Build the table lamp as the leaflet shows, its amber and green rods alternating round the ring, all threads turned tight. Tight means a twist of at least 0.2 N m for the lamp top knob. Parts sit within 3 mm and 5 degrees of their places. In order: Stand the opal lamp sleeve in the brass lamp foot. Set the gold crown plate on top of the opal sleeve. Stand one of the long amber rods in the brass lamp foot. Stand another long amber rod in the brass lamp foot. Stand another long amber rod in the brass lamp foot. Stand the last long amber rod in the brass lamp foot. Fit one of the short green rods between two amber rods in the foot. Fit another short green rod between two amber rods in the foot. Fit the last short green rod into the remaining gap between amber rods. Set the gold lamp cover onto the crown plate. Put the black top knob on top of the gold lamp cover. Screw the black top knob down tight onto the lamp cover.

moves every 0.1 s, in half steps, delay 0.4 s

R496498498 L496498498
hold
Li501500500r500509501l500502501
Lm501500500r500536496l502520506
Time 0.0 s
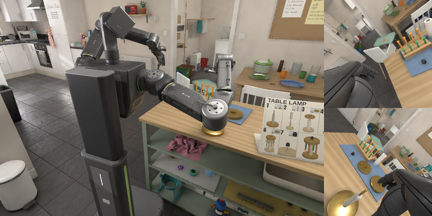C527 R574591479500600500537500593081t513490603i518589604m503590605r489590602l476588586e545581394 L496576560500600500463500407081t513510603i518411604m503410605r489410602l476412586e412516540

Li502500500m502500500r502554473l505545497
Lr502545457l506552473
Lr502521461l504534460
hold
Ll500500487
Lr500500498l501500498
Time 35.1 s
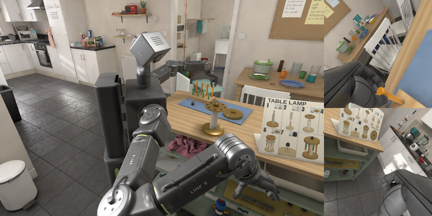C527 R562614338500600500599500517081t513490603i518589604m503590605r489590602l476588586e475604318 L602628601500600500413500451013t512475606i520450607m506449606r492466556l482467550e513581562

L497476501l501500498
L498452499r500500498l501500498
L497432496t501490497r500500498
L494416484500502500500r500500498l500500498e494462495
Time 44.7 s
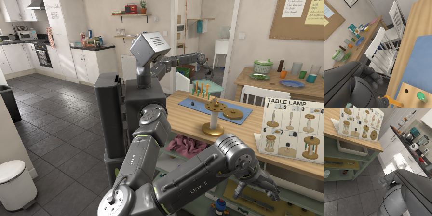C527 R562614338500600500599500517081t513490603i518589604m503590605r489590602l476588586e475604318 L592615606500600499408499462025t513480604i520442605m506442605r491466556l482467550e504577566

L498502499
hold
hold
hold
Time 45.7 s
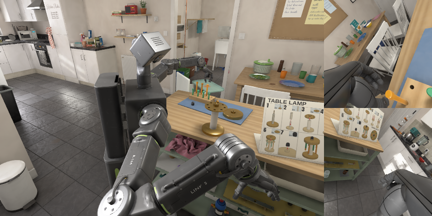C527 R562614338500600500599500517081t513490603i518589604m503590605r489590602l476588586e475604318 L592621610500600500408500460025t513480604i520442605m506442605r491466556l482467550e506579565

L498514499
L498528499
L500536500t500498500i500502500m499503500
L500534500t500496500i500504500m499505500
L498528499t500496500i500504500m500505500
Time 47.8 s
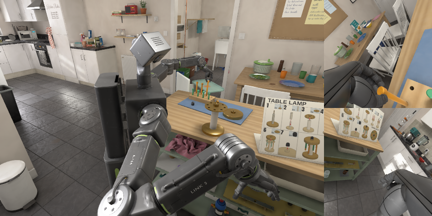C527 R562614338500600500599500517081t513490603i518589604m503590605r489590602l476588586e475604318 L592616608500600500408500461012t513474604i520449605m506450606r492466551l482467546e505576565

L470432374499548502500
L467440371499550502500e466488506
L466446368497550501500e476486504
L465452365497550501500r500499499l500499499
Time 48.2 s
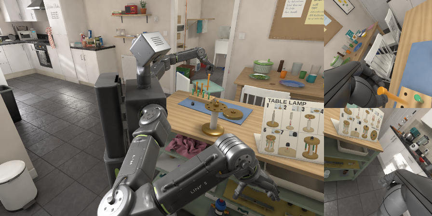C527 R562614338500600500599500517081t513490603i518589604m503590605r489590602l476588586e475604318 L589599594500600500403500477012t513474605i520449605m506450606r492466550l482467545e496572568

L466456364497550501500
L467460362497548501500
L467464362497548501500
L466470359499550502500e508482493
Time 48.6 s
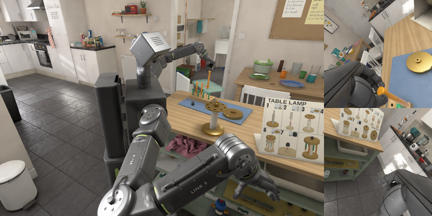C527 R562614338500600500599500517081t513490603i518589604m503590605r489590602l476588586e475604318 L584589572500600501400500505012t513474604i520449605m506450606r492465548l482466544e491570569

L466474359499550502500e512478490
L466476359497550501500e517476488
L466480359497550501500e522478486
L464486358497548501500e530476484
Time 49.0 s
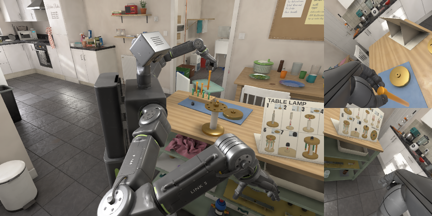C527 R562614338500600500599500517081t513490603i518589604m503590605r489590602l476588586e475604318 L579583549501600501406500533012t513474604i520449605m506450606r492465547l482465543e490568568

L464492358497546501500e534476481
L466500364497540501500e536478480
L470512379497532501500e534482481
L474524398497520501500
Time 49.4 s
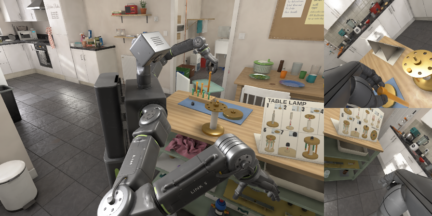C527 R562614338500600500599500517081t513490603i518589604m503590605r489590602l476588586e475604318 L574579525501600501419500558012t513474604i520449605m506450606r492465547l482465543e494564566

L482530431497512501500
L487530463
L494520486
L495510496
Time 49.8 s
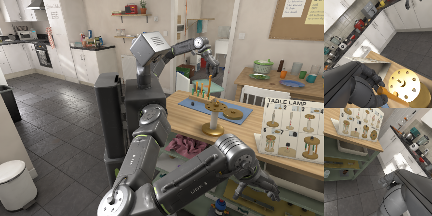C527 R562614337500600500599500517081t513490603i518589604m503590605r489590602l476588586e475604318 L569580504500600501433499574012t513474604i520449605m506450606r492465547l482465543e499561563

hold
hold
hold
hold
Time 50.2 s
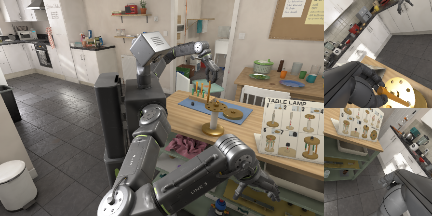C527 R562614338500600500599500517081t513490603i518589604m503590605r489590602l476588586e475604318 L567584497500600500436500577012t513474604i520449605m506450606r492465547l482465543e500561563

hold
L496500503
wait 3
L497502501498500499500
L497504501497500496500
L497510501
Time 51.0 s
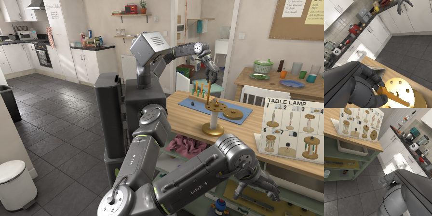C527 R562614338500600500599500517081t513490603i518589604m503590605r489590602l476588586e475604318 L567584497500600500436500577012t513474604i520449605m506450606r492465547l482465543e500562563

L497516501
L497520501
L497518501t501491498m499506497r500499499
L497512501
hold
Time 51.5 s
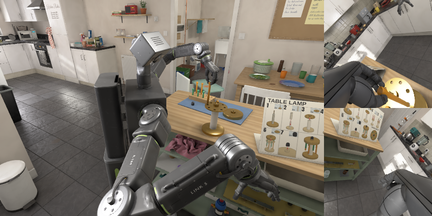C527 R562614337500600500599500517081t513490603i518589604m503590605r489590602l476588586e475604318 L567585497501600499436501577012t513474604i520449605m506450606r492465547l482465543e499562563

hold
hold
L497508501
L497520501
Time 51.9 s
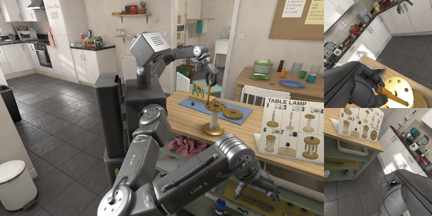C527 R562614338500600500599500517081t513490603i518589604m503590605r489590602l476588586e475604318 L567588497501600499436502577012t513474604i520449605m505451605r492464547l482465543e499564564

L497542501
L497564501e493520510
L497588501498500499500e492528512
L497600501e494532513
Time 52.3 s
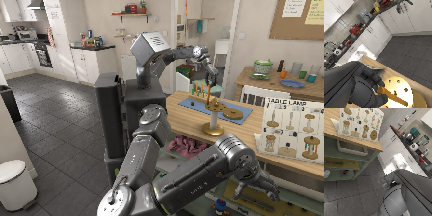C527 R562614337500600500599500517081t513490603i518589604m503590605r489590602l476588586e475604318 L567589497501600499436502577012t513474604i520449605m505451605r492464547l482465543e499564564

L497600501
L497590501t500493498i500503499m500503499
L497568501t500498500i500501500m500501500
L497544501t500501500i500499500m500499500
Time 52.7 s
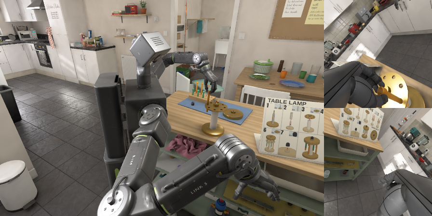C527 R562614337500600500599500517081t513490603i518589604m503590605r489590602l476588586e475604318 L567603497502600498436502577012t513474604i520449605m505451605r492464547l482465543e498569566

L497524501t500501500i500499500m500499500
Lt500502500i500498500m500498500
L497502501t500502500i500497500m500498500
Lt500504500i500496500m500496500
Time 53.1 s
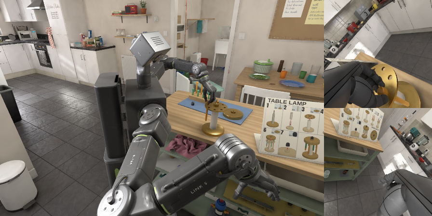C527 R562614338500600500599500517081t513490603i518589604m503590605r489590602l476588586e475604318 L567616497502600498436502577013t513475605i520449606m505450606r492464547l482465543e498573567

Lt500502500i500496500m500495500r500501502l500500501
Lr500501503l501502503
Lr500502506l500502504
Ll500501502
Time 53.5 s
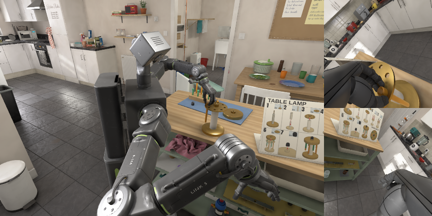C527 R562614338500600500599500517081t513490603i518589604m503590605r489590602l476588586e475604318 L567617497502600498436502577019t513478605i520446606m505447606r492464547l482465543e498574567

L497494501r500500503l500500501
L497484501r500500502l501501502
L498466504
L499448506t499499500r500500502
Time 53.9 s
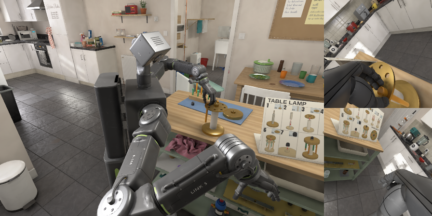C527 R562614338500600500599500517081t513490603i518589604m503590605r489590602l476588586e475604318 L567617497502600498436503577023t513479605i520443606m505444606r492466552l482467546e498574567

L501438525500496500500t499501500i500499500m500498500l500500501
L505436554500492500500r500500501
L509444587500482500500t500501500e459498511
L512456613502470501500l500499501
